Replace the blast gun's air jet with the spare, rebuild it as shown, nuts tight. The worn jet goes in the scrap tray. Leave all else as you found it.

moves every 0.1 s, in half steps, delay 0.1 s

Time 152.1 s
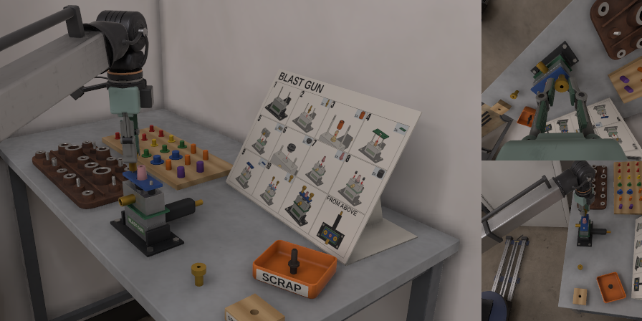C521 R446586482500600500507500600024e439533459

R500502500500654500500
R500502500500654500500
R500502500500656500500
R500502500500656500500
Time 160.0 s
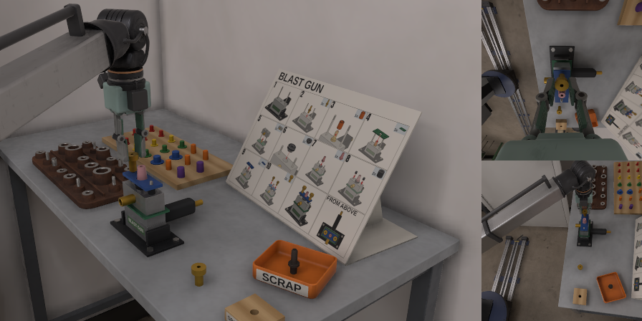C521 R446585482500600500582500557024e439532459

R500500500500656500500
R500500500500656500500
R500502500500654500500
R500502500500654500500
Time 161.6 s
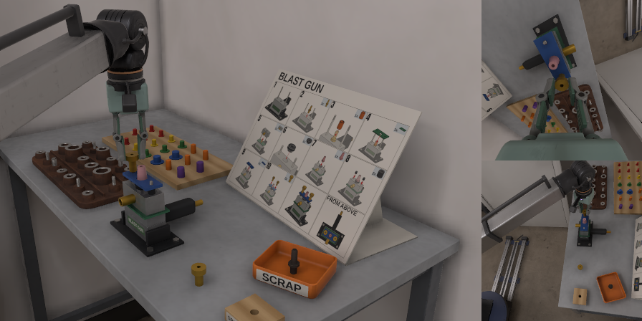C521 R447586482500600500402500481024e439533459

hold
R500498500500496500500
R500498500500452500500
R500500500500402500500
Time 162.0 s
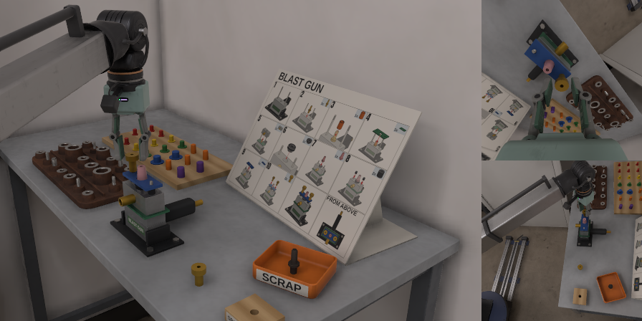C521 R447586482500600500400500505035e439533459

R500500500500366500500
R500500500500350500500
R500500500500346500500
R500500500500346500500
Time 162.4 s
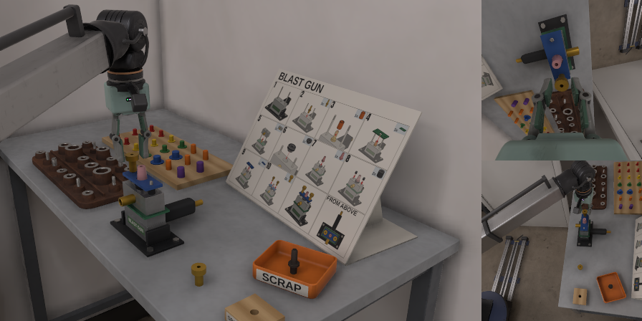C521 R447586482500600500417500444035e439533459

R500500500500346500500
R500500500500346500500
R500500500500346500500
R500500500500346500500
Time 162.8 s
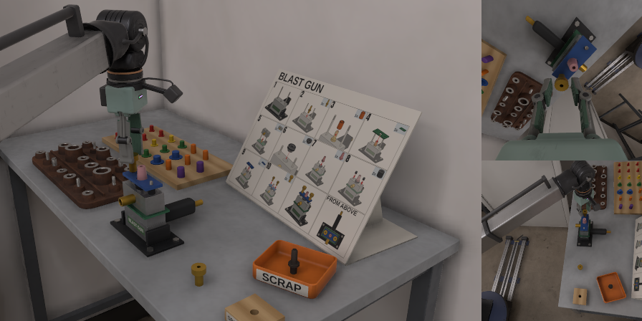C521 R446586482500600500491500400035e439533459

R500500500500346500500
R500500500500344500500
R500500500500344500500
R500500500498346499500
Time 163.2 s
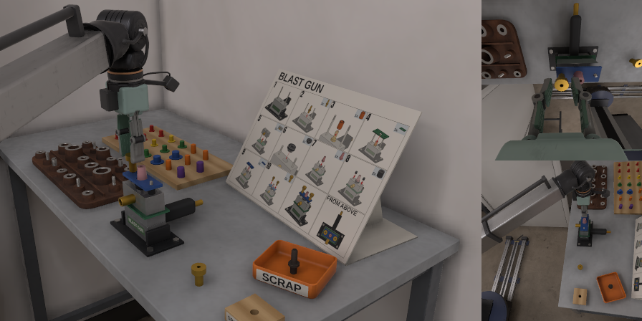C521 R446586482500600500572500431035e439533458

R500500500498346499500
R500500500500346500500
R500500500500346500500
R500500500500346500500
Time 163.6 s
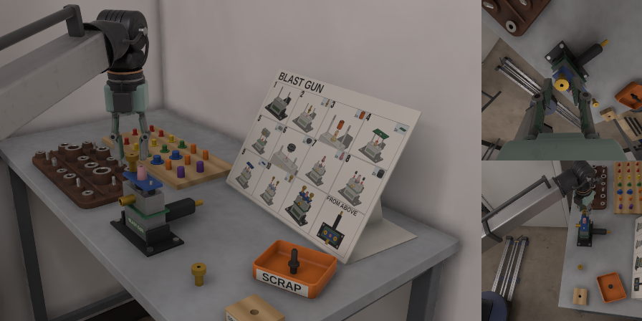C521 R446586482500600500599500512035e439533459

R500500500500346500500
R499500502500346500500
R500500500500346500500
R500500500500346500500
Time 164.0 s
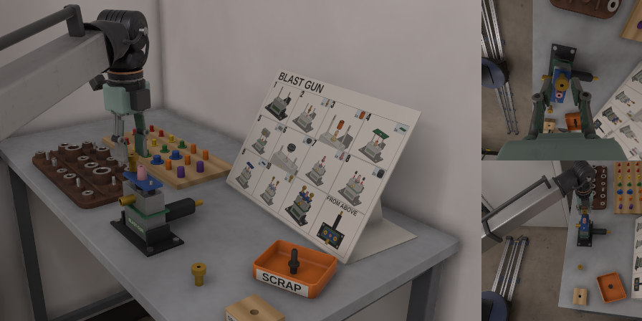C521 R446586482500600500553500585035e439533459

R500500500500344500500
R500500500500344500500
R500500500500346500500
R500500500500354500500
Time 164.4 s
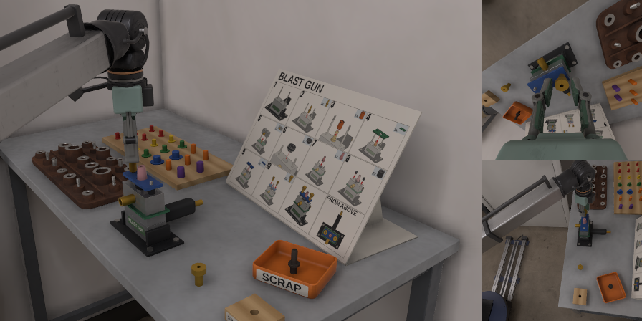C521 R446586482500600500467500594035e439533459

R500500500500396500500
R500500500500442500500
hold
hold
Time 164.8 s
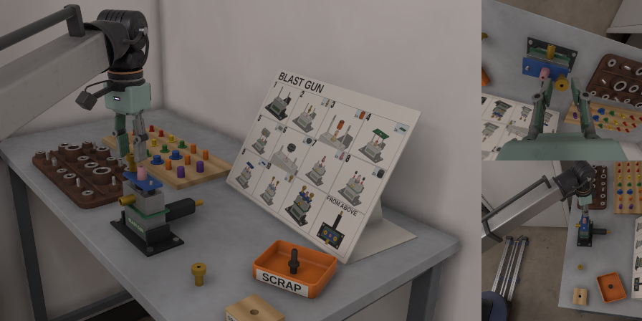C521 R446586482500600500416500554035e439533459

hold
hold
R500500500500502500466
hold
hold
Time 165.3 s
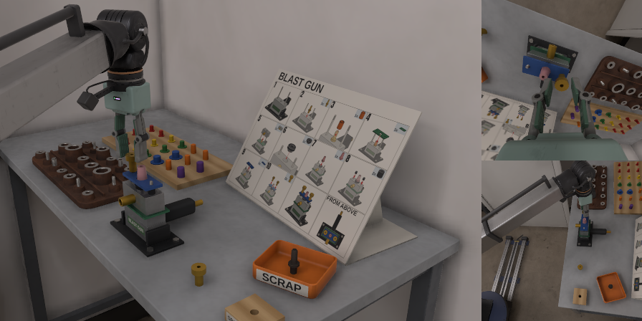C521 R446586482500600500415500552031e439533459

hold
hold
hold
R500500500500526500500
R500500500500574500500
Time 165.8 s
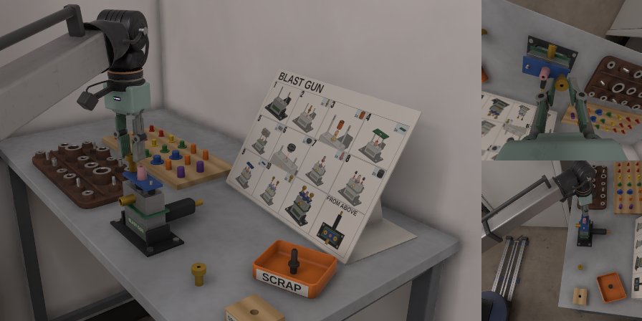C521 R446586482500600500415500552025e439533459

R500500500500618500500
R500500500500644500500
R500500500500652500500
R500500500500654500500
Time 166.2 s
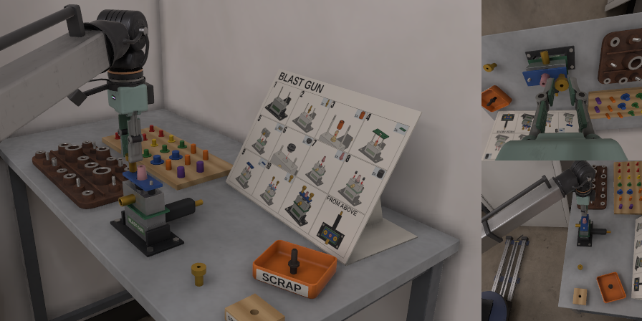C521 R446586482500600500453500588025e439533459

R500500500500654500500
R500500500500654500500
R500500500500654500500
R500500500500654500500
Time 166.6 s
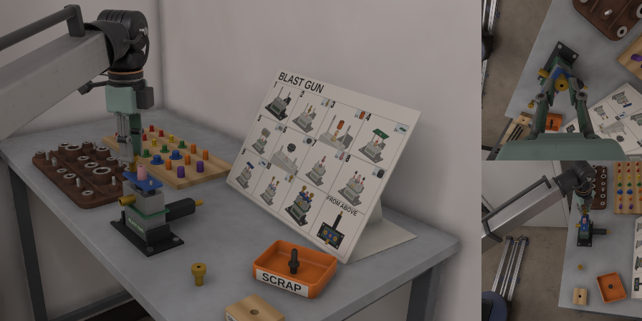C521 R446586482500600500539500592025e439533459

R500500500500654500500
R500500500500656500500
R500500500500656500500
R500500500500656500500
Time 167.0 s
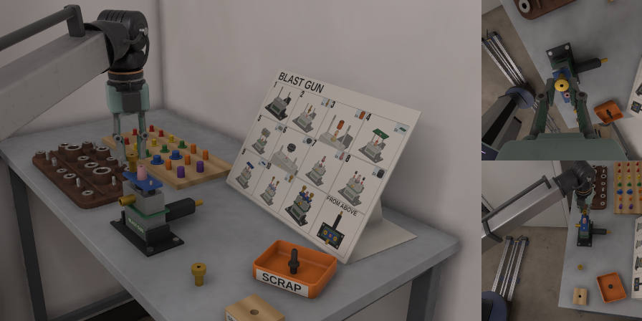C521 R446586482500600500596500527025e439533459

R500500500500654500500
R500500500500654500500
R500500500500654500500
R498500499500654500500
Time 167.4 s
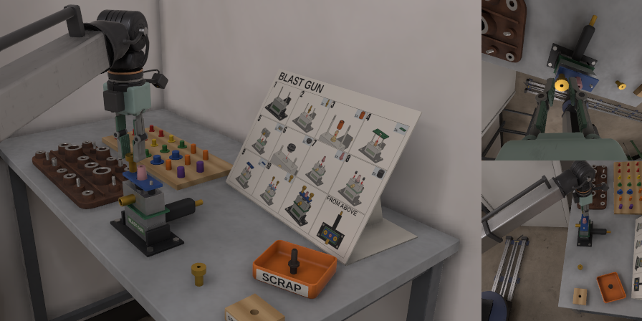C521 R447586482500600500582500442025e439533459

R498500499500654500500
R498500499500654500500
R500500500500654500500
R500500500500656500500
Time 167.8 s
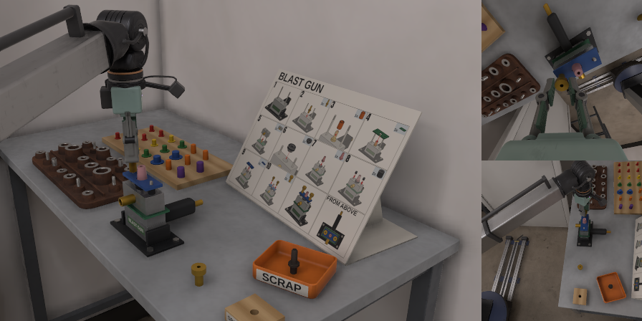C521 R447586482500600500507500400025e439533459

R500500500500656500500
R500502500500656500500
R500502500500654500500
R500502500502654501500
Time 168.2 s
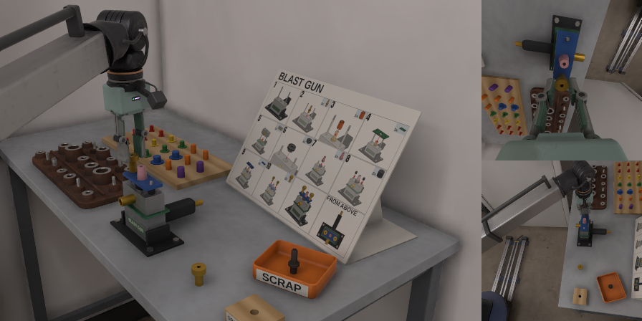C521 R447586482500600500426500433025e439533459

R500502500502628501510
R500500500500580500500
R499500502500536500500
hold
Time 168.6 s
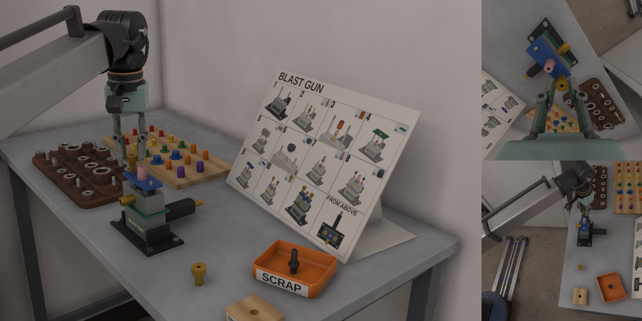C521 R447586482500600500400500501027e439533459

R500500500
hold
R500500500500472500500
R500500500500426500500
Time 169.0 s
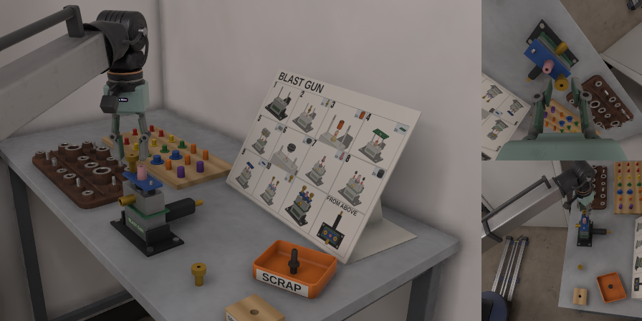C521 R446586482500600500400500506035e439533459

R500500500500382500500
R500500500500356500500
R500500500500348500500
R500500500500346500500
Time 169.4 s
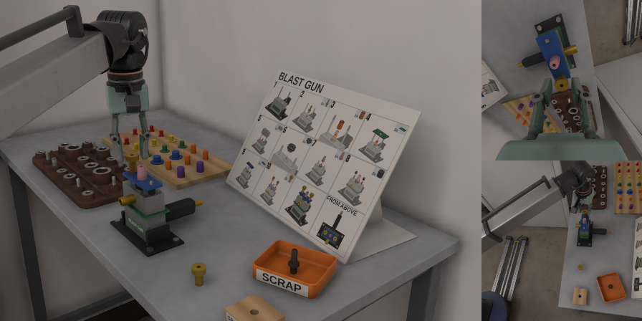C521 R446586482500600500411500454035e439533459

R500500500500346500500
R500500500500346500500
R500500500500346500500
R500500500500346500500
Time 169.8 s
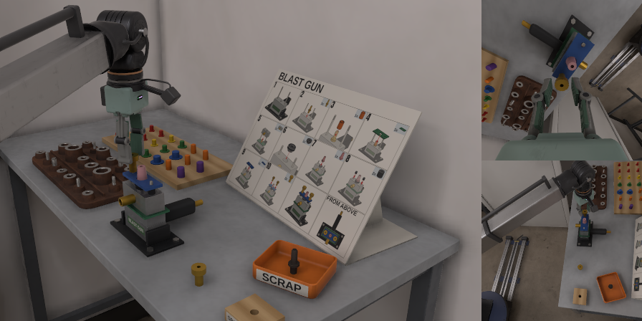C521 R446586482500600500469500405035e439533459

R500500500500346500500
R500500500500346500500
R500500500500346500500
R500500500500346500500
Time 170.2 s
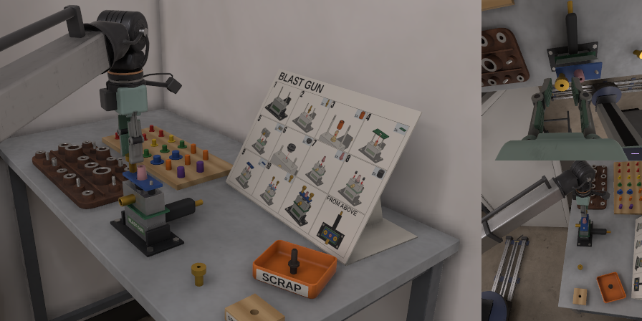C521 R446586482500600500563500423035e439533459

R500500500500346500500
R500500500501346498500
R500500500501346498500
R500500500501346498500
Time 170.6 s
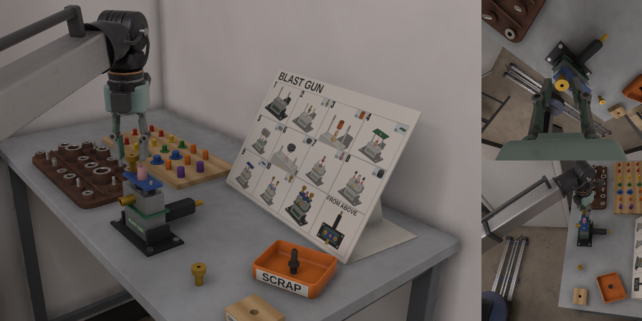C521 R446586482499600500600501501035e439533459

R500500500500346500500
R500500500500346500500
R500500500500346500500
R500500500500346500500
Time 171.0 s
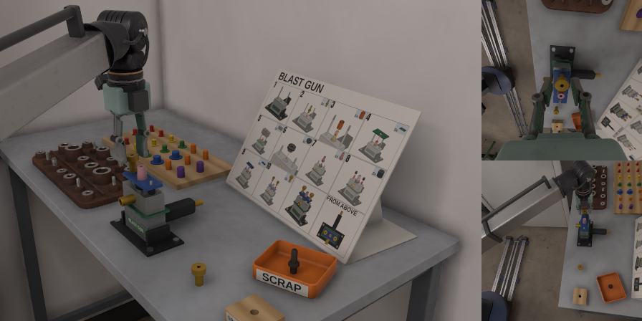C521 R446586482500600500563500578035e439533459

R500500500500346500500
R500500500501346498500
R500500500501372498500
R500500500501418498500
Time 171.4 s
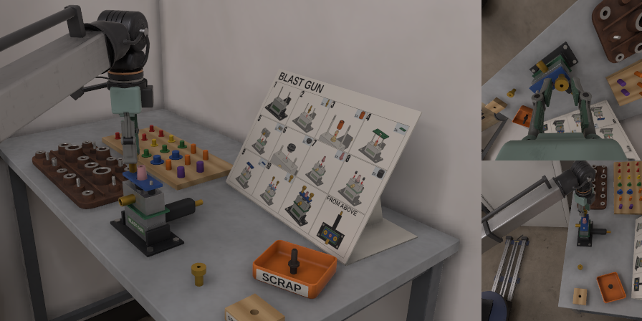C521 R446586482500600500479500598035e439533459

hold
hold
hold
hold
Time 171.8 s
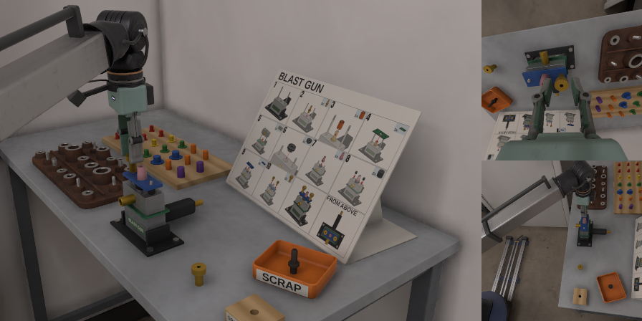C521 R446586482500600500446500584035e439533459

R500500500500500500465
hold
hold
hold
hold
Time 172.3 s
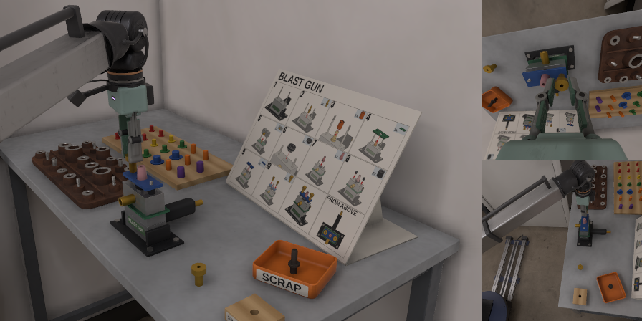C521 R446586482500600500446500584025e439533458

hold
R500500500500508500500
R500500500499550502500
R500500500499598502500
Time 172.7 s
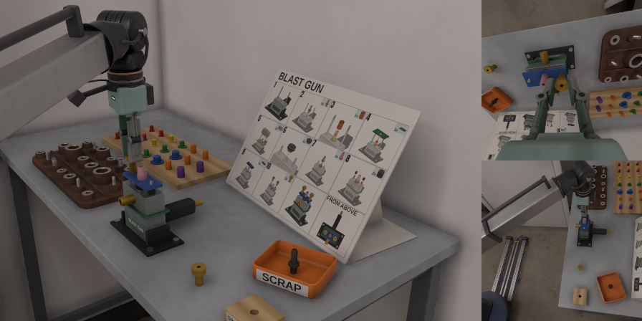C521 R446586482500600500448500585025e439533459

R500500500499636502500
R500500500500650500500
R500500500500654500500
R500500500500654500500
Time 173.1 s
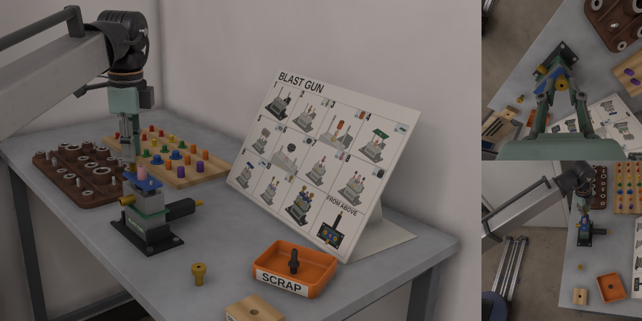C521 R447586482500600500519500598025e439533459

R500500500500654500500
R500500500500654500500
R500500500500654500500
R500500500500654500500
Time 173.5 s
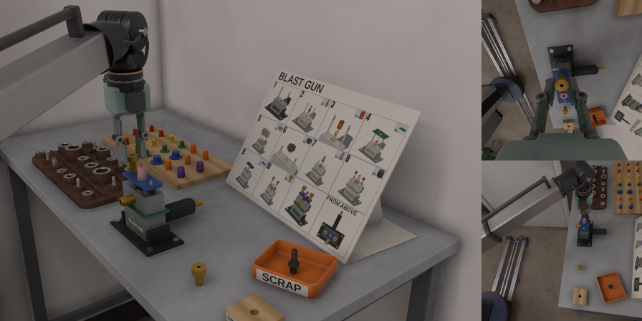C521 R447586482500600500588500547025e439533459

R500500500500654500500
R500500500500654500500
R500500500500654500500
R500500500500654500500
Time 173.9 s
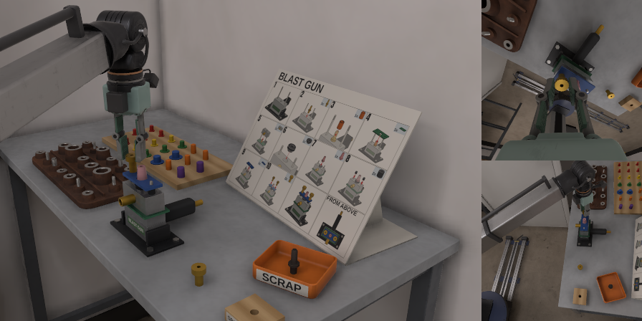C521 R447586482500600500592500461025e439533459

R500500500500654500500
R500500500500654500500
R500500500500654500500
R500500500500654500500
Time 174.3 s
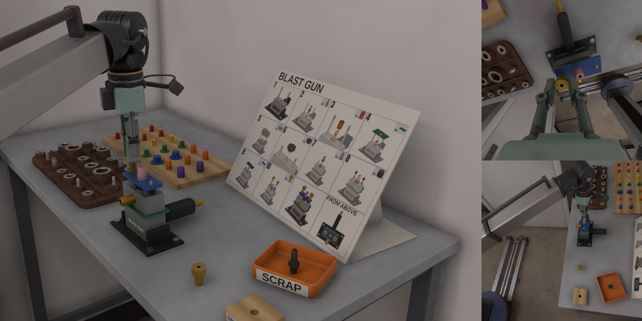C521 R447586482500600500528500404025e439533459

R500500500500654500500
R500500500500656500500
R500502500500656500500
R500502500500654500500
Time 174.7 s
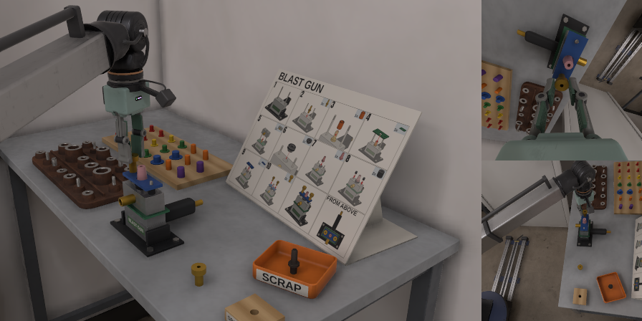C521 R447586482500600500443500418025e439533459

R500502500500654500500
R500502500500646500510
R500502500500606500500
hold
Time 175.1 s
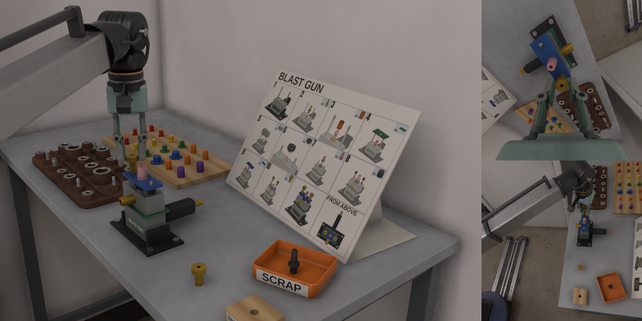C521 R447586482500600500400500490030e439533459

hold
R500498500500496500500
R500498500500452500500
R500498500500402500500
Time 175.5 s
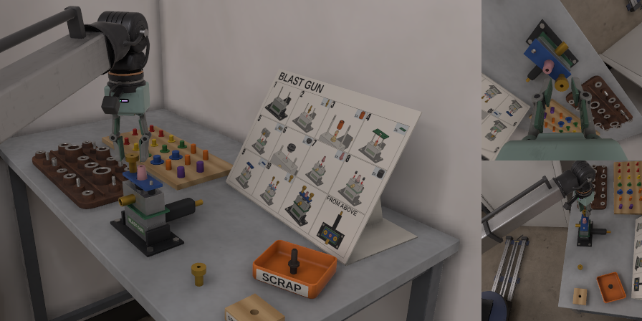C521 R447586482500600500400500503035e439533459

R500500500500366500500
R500500500500350500500
R500500500500348500500
R500500500500346500500
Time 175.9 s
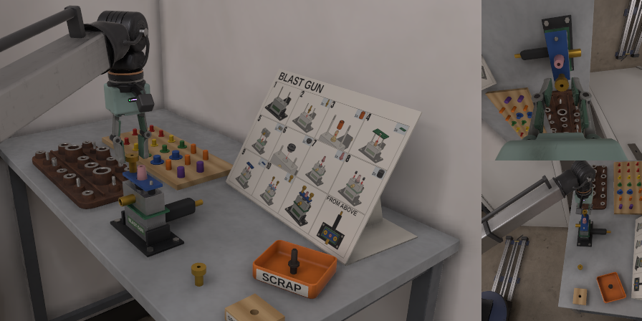C521 R447586482500600500424500435035e439533459

R500500500500346500500
R500500500500346500500
R500500500500346500500
R500500500500346500500
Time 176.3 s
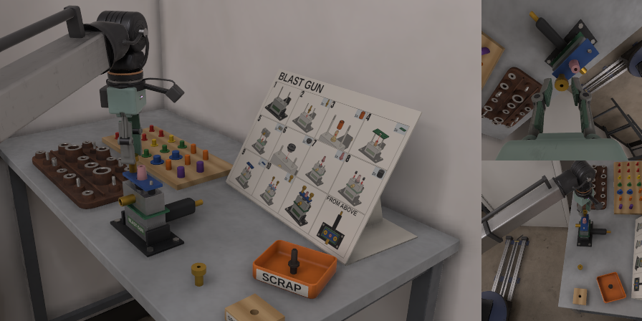C521 R447586482500600500502500400035e439533459

R500500500500346500500
R500500500500346500500
R500500500500346500500
R500500500500346500500
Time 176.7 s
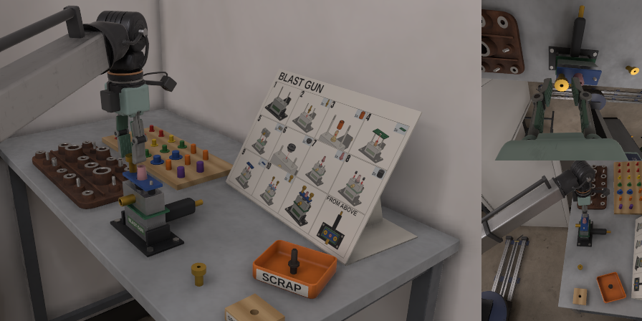C521 R447586482500600500579500438035e439533459

R500500500500346500500
R500500500500346500500
R500500500500346500500
R500500500500346500500
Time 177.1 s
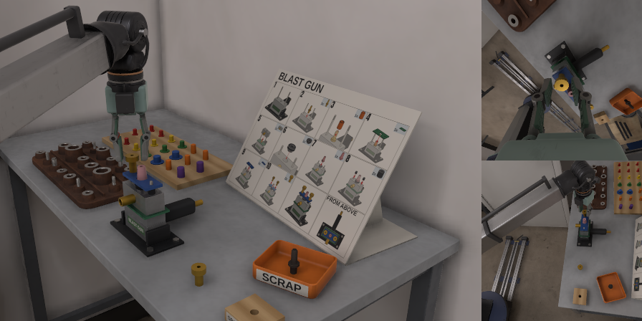C521 R447586482500600500597500522035e439533459

R500500500500346500500
R500500500500344500500
R500500500500344500500
R500500500500346500500
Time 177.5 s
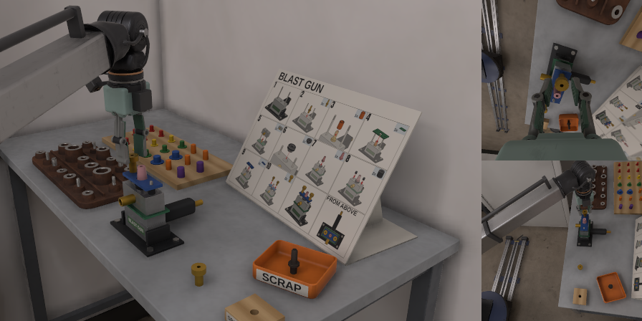C521 R447586482500600500544500590035e439533459

R500500500500346500500
R500500500500354500500
R500500500500396500500
R500500500500444500500
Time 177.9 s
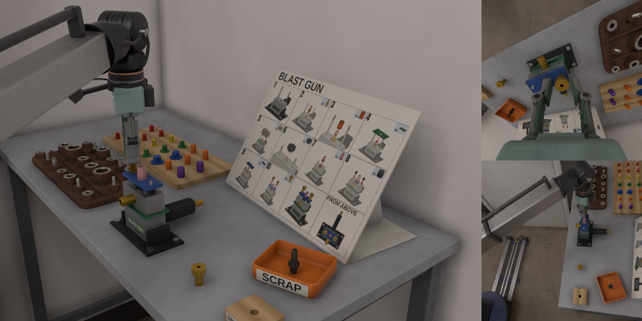C521 R447586482500600500460500591035e439533459

hold
hold
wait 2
R500500500500500500465
hold
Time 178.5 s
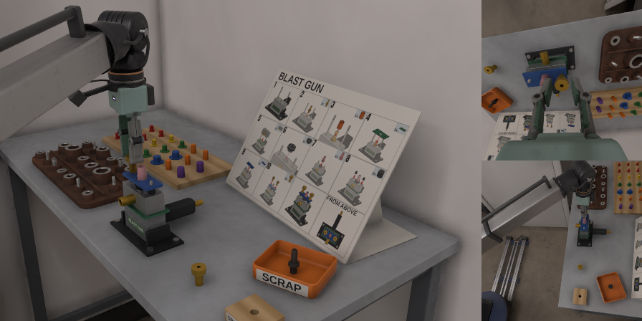C521 R447586482500600500446500584035e439533459

hold
hold
hold
hold
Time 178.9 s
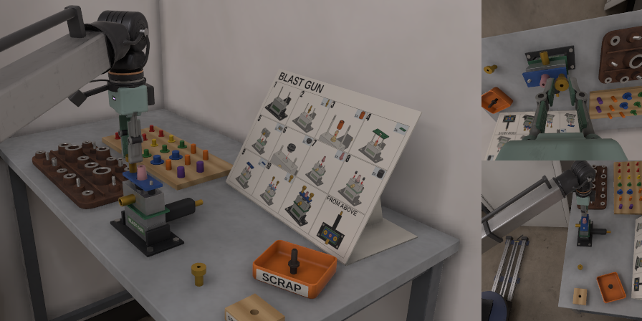C521 R447586482500600500446500584025e439533459

R500500500501526498500
R500500500501574498500
R500500500501618498500
R500500500500644500500
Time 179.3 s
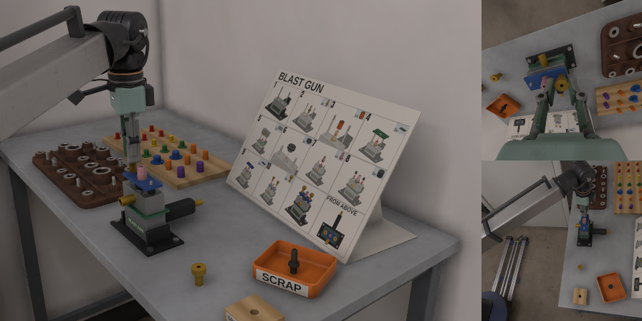C521 R446586482500600500466500594025e439533459

R500500500500652500500
R500500500500654500500
R500500500500654500500
R500500500500654500500
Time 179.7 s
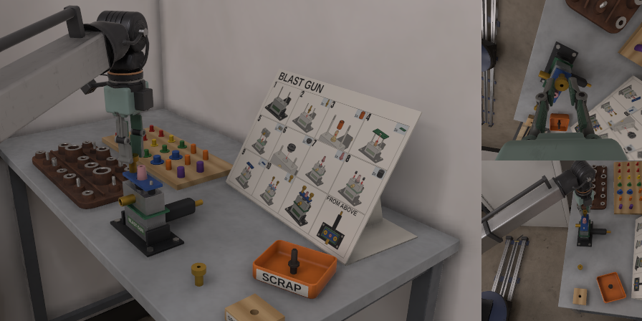C521 R446586482500600500550500587025e439533459

R500500500500654500500
R500500500500654500500
R500502500500654500500
R498502499500654500500
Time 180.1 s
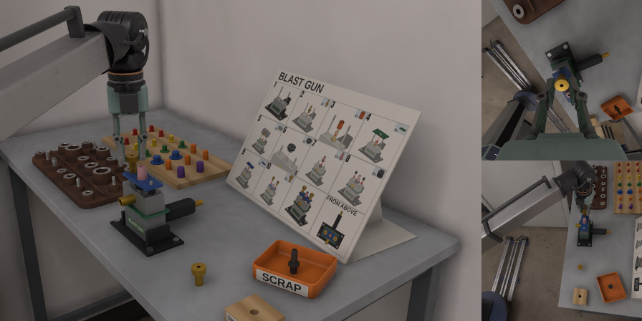C521 R447586482500600500599500516025e439533459

R498502499500654500500
R498502499500654500500
R500502500500654500500
R500502500500654500500
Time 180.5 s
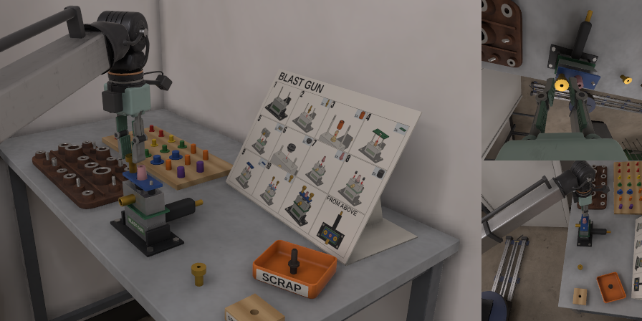C521 R447586482500600500575500433025e439533459

R500502500500654500500
R498502499500654500500
R498502499500656500500
R498502499500656500500
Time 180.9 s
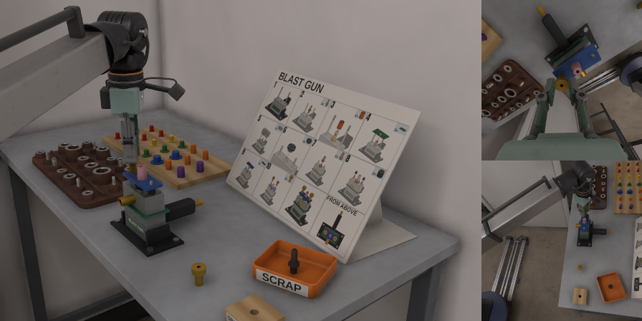C521 R447586482500600500495500400025e439533459

R500502500500654500500
R500502500500654500500
R500502500500654500500
R500502500500654500500
